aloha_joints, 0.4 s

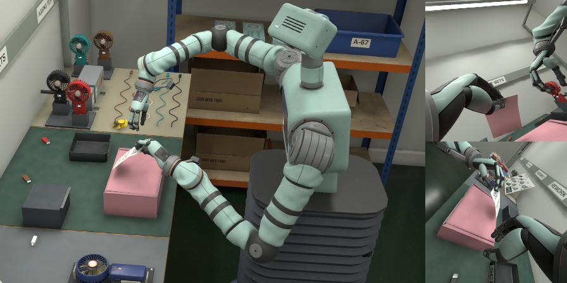R joints 84 63 -77 89 126 -56 -17, 560 -159 162, 0 0 -100, 39 92 0, 26, tips 13 20 105, 17 58 105, 3 59 105. L joints 22 16 -30 111 -23 -20 69, 532 6 180, 69 -59 -41, -50 1 -86, 0, tips 13 -35 104, 18 -43 104, 4 -46 105. Torso joints 227. Base. Camera 341 1497 1162, -1 -85 -53, -100 -3 7
[0.379, 0.278, -0.518, 1.938, -0.407, -0.346, 1.196, 0.00, 0.013, -0.035, 0.104, 0.018, -0.043, 0.104, 0.004, -0.046, 0.105, 1.468, 1.099, -1.340, 1.559, 2.200, -0.979, -0.291, 0.32, 0.013, 0.020, 0.105, 0.017, 0.058, 0.105, 0.003, 0.059, 0.105, 0.227, 0.000, 0.000, 0.000]

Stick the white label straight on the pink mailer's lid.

[0.360, 0.261, -0.533, 1.960, -0.415, -0.358, 1.184, 0.00, 0.015, -0.038, 0.103, 0.017, -0.040, 0.103, 0.004, -0.044, 0.104, 1.467, 1.098, -1.340, 1.558, 2.200, -0.979, -0.291, 0.32, 0.013, 0.020, 0.105, 0.017, 0.059, 0.105, 0.004, 0.059, 0.105, 0.227, 0.000, 0.000, 0.000]
